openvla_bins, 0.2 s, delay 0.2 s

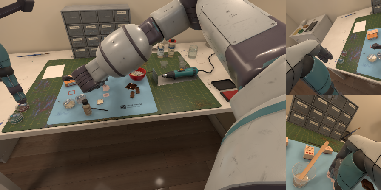R -203 -64 818, -4 45 89, 23 -87 45, 0, tips 30 54 100, 26 60 154, 9 55 93. L -342 -22 394, 0 78 63, 81 37 -45, 119, tips 22 14 152, 30 -130 154, 6 -130 154. Camera 488, 0 -77 -63

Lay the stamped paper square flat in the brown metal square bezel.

128 131 130 128 128 128 0 128 128 128 128 127 128 128 128 128 128 128 128 128 128 128 255 128 128 128 128 128 128 128 128 128
